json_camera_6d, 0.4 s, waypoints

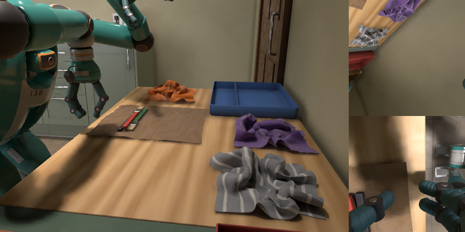R -241 -11 828, 1 94 33, -99 -5 16, 28, tips 0 -23 146, 12 22 147, -12 22 147. L -65 -314 872, 72 58 -39, 69 -63 35, 126, tips 0 75 145, 12 -74 147, -12 -74 147. Base. Camera 318, -1 -95 -32
{"right": {"position": [-0.241, -0.011, 0.828], "rotation": [-0.171, 0.330, -0.928, -0.985, -0.047, 0.165], "gripper": 0.028, "thumb": [0.000, -0.023, 0.146], "index": [0.012, 0.022, 0.147], "middle": [-0.012, 0.022, 0.147]}, "left": {"position": [-0.065, -0.314, 0.872], "rotation": [0.041, 0.522, 0.852, 0.693, -0.629, 0.352], "gripper": 0.126, "thumb": [0.000, 0.075, 0.145], "index": [0.012, -0.074, 0.147], "middle": [-0.012, -0.074, 0.147]}, "base": [0.000, 0.000, 0.000]}

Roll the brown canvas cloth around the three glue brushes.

{"right": {"position": [-0.240, -0.011, 0.828], "rotation": [-0.171, 0.330, -0.928, -0.985, -0.046, 0.165], "gripper": 0.028, "thumb": [0.000, -0.023, 0.146], "index": [0.012, 0.022, 0.147], "middle": [-0.012, 0.022, 0.147]}, "left": {"position": [-0.104, -0.235, 0.894], "rotation": [0.143, 0.155, 0.978, 0.839, -0.543, -0.037], "gripper": 0.126, "thumb": [0.000, 0.075, 0.145], "index": [0.012, -0.074, 0.147], "middle": [-0.012, -0.074, 0.147]}, "base": [0.000, 0.000, 0.000]}
